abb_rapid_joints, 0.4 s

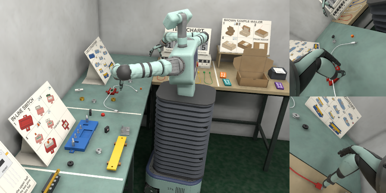R joints -52 76 53 131 93 -62 37, 311 -460 135, 0 0 -100, 100 0 0, 81, tips 13 -10 103, 18 89 104, 3 90 105. L joints 84 65 -88 113 113 -41 -14, 431 102 70, 0 0 -100, -16 99 0, 9, tips 12 -24 105, 12 -54 106, 6 -37 62. Torso joints 251. Base. Camera -183 1830 970, 22 -86 -47, -96 -26 3
T_ROB_R: MoveAbsJ [-52.5,75.6,52.7,130.8,92.7,-61.8,37.0], vmax, fine, tool0;
T_ROB_R: g_MoveTo 80.6;
T_ROB_R: Set_thumb [12.6,-10.3,103.3];
T_ROB_R: Set_index [17.8,89.0,104.3];
T_ROB_R: Set_middle [3.4,89.6,105.3];
T_ROB_L: MoveAbsJ [83.8,64.8,-88.0,113.0,112.5,-41.3,-14.0], vmax, fine, tool0;
T_ROB_L: g_MoveTo 9.0;
T_ROB_L: Set_thumb [12.2,-23.8,104.7];
T_ROB_L: Set_index [12.5,-54.4,105.9];
T_ROB_L: Set_middle [5.6,-36.5,61.9];
Set_torso [251.2];
Set_base [0.0,0.0,0.0];

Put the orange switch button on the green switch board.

T_ROB_R: MoveAbsJ [-52.6,75.5,52.8,131.0,92.6,-61.9,37.1], vmax, fine, tool0;
T_ROB_L: MoveAbsJ [83.8,65.0,-88.0,113.2,112.5,-41.4,-14.0], vmax, fine, tool0;
T_ROB_L: g_MoveTo 8.6;
T_ROB_L: Set_thumb [12.3,-23.8,104.8];
T_ROB_L: Set_index [12.2,-54.2,105.9];
T_ROB_L: Set_middle [5.6,-36.6,62.0];
Set_base [-4.8,8.2,-5.6];
